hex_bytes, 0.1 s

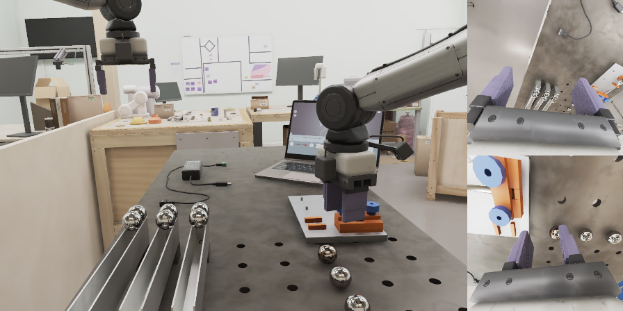R 179 229 577, 0 100 0, 30 0 -96, 43. L -233 20 808, 0 100 0, 97 0 24, 94. Base. Camera 1262, -1 22 98, 100 4 0

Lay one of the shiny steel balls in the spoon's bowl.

7358D68028028046B57D0800800800800800800000800800800
